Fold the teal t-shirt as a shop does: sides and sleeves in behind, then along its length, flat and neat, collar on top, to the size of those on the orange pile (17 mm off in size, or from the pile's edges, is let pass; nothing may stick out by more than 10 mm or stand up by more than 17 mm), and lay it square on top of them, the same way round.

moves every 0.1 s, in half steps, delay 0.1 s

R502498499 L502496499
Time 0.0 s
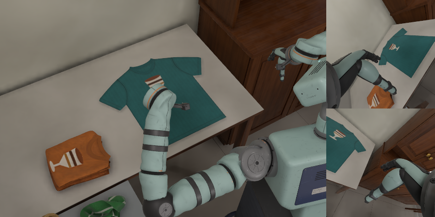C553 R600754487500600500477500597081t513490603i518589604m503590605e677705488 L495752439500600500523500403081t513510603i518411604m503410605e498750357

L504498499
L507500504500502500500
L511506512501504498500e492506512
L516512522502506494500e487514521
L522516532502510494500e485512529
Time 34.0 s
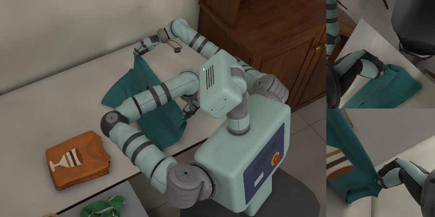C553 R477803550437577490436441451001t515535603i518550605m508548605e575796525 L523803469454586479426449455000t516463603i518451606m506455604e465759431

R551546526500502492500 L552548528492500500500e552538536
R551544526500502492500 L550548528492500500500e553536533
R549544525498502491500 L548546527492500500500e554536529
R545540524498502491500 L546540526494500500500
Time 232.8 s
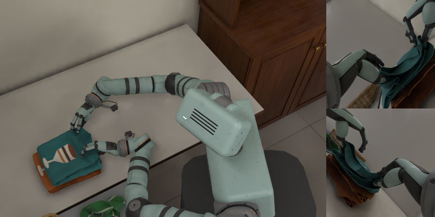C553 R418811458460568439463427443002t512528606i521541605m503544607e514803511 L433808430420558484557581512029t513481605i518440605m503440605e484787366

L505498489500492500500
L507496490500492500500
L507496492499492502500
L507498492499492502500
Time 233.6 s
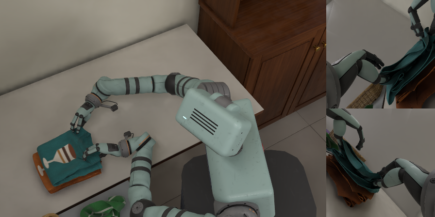C553 R418811458460568439463427443002t512528606i521541605m503544607e514803511 L434808427422557476555582517029t513481605i518440605m503440605e487791367

hold
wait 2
L503498497
L503498497500498500500
L504498495
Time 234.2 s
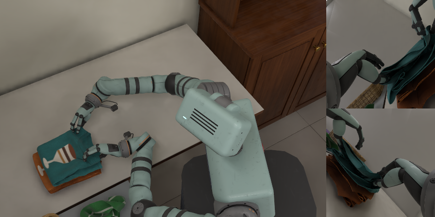C553 R418811458460568439463427443002t512528606i521541605m503544607e514803511 L434808426422557474554582518029t513481605i518440605m503440605e487792367

L506498495500498500500
L506500493502496501500
L504500493
L504500495500498500500
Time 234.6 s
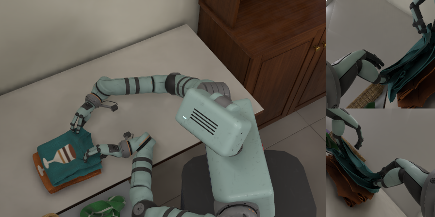C553 R418811458460568439463427443002t512528606i521541605m503544607e514803511 L435809425423557473554582520029t513481605i518440605m503440605e488793367

L506498495t499500499
L507498496
L509498498
L512496502500502500500t499500500
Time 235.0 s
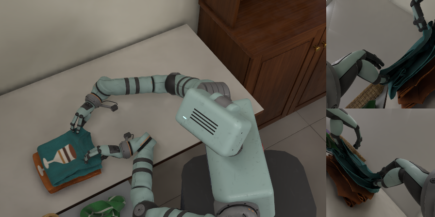C553 R418811458460568439463427443002t512528606i521541605m503544607e514803511 L436809425423557472554582520028t513481604i518440605m503440605e489794367

L517496505500504500500
L521498506500506500500e499498502
L523498507500506500500e499498502
L523496507500504500500
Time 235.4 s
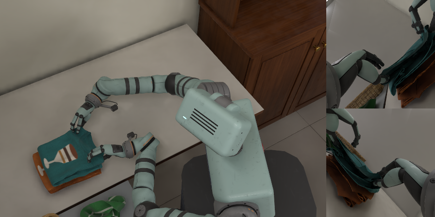C553 R418811458460568439463427443002t512528606i521541605m503544607e514803511 L439809426422557475555582518028t513481604i518440605m503440605e489795367

L524496509500504500500t499500501
L524496509500506500500
L522498509500506500500
L519498506500504500500
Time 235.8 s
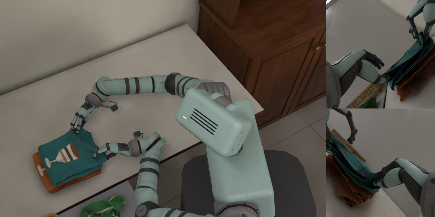C553 R418811458460568439463427443002t512528606i521541605m503544607e514803511 L444809429421557478555582515028t512481605i518440605m503440605e490797367

L517498505500504500500
L513498504t500500499
L508496502
L504496499t501500500
